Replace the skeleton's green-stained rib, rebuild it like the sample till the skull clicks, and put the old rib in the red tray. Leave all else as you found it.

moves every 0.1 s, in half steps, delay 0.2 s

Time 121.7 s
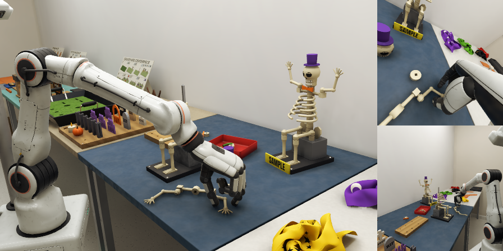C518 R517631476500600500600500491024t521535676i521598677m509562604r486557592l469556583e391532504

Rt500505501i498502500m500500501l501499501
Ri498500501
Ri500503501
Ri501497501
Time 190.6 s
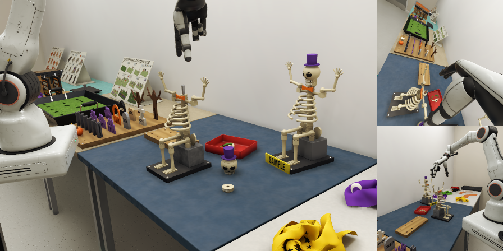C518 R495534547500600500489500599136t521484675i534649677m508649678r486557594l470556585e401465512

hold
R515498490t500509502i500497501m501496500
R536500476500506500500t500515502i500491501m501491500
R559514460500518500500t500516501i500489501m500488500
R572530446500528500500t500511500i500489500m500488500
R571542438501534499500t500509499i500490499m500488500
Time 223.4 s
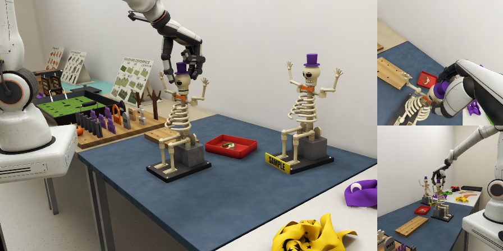C518 R491553554500600500581500558063t521524677i534609678m509608678r486557594l469555584e370458512

Rt500506500i500493500m500494500
Rt500511500i500488500m500489500
Rt500512500i500488499m500488500
Rt500509500m500495500
Rt501504499i499496499m499499499
Rt502513497i499492498m499495497r500501497l501501497
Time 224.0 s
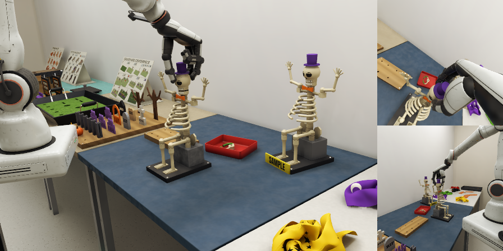C518 R491552554500600500581500558048t521531677i534600678m509600678r486557594l469555584e370458512

Rt502523494i498488497m499490496r500500496l501501496
Rt502525494i498487497m500489496r500500496
Rt502525494i498485497m500488497r500500496l501501496
Rr500500496
Rr500501496l501501497
Rr500501496l500501497
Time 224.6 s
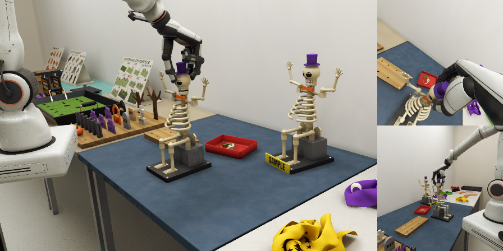C518 R491553554500600500581500558046t521532676i534599678m509599677r486557588l470557579e370458512

hold
Rr499501496l500501497
hold
Rr499501497l500501497
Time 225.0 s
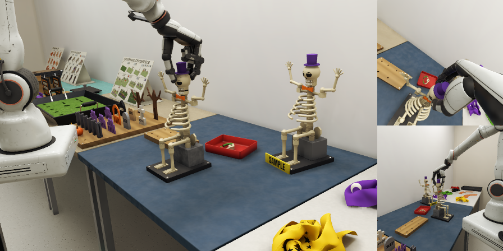C518 R491553554500600500581500558046t521532676i534599678m509599678r486558583l470558575e370458512

hold
Rr500502498
hold
R499502499
R499506499
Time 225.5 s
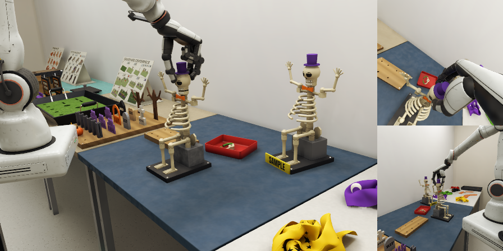C518 R491553554500600500581500558046t521532676i534599678m509599678r486560580l469559572e370458512

R499510499
R499516499
R499520499
R497524497
R497526497
hold
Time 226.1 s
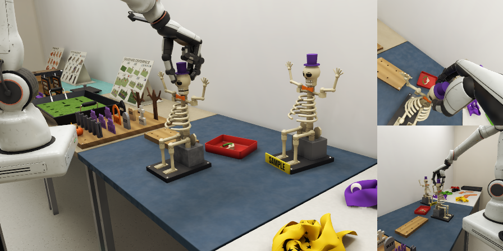C518 R491553554501600501581499558046t521531676i534598678m509598677r486560580l469559572e370458512

hold
R497518497
R497512497
R497506497
R497500497
R497494497
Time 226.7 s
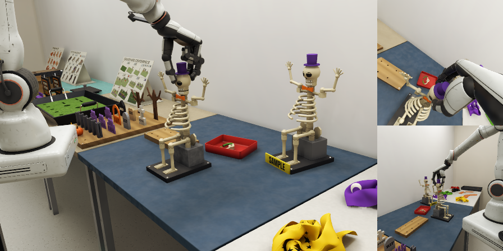C518 R491553554500600500581500558046t521531676i534598678m509599677r486560580l469559572e370459512

R497490497
R499490499
R499490499
hold
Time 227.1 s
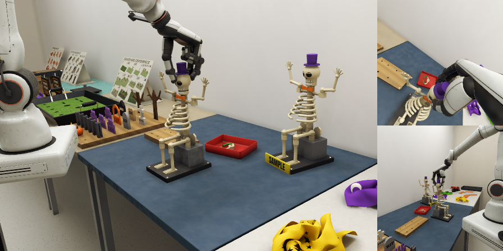C518 R491553554500600500581500558045t521532676i534599679m509599678r486560580l469559572e370459512

hold
R497496497t501513498i499493498m500494498
R497502497t500499500i500501500m500499500
Rm500501500
R499502499t500499500i500502500m500502500
Rt500498500i500502500m500502500
R499498499t500498500i500503500m500503500
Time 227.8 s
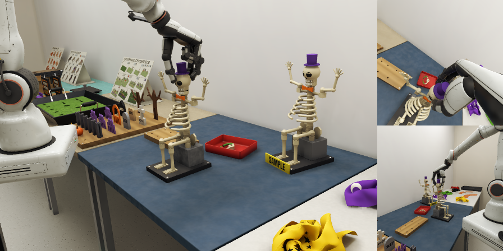C518 R491553554500600500581500558050t521530677i534601679m509601678r486560580l469559572e370458512

R499480499t500492500i500509500m500508500r500500504l500498504
R499458499t500487500i499513500m500513500r500498505
R499432499t501491500r500496506l501497508
R499414499r500498508
R495408493l501500505
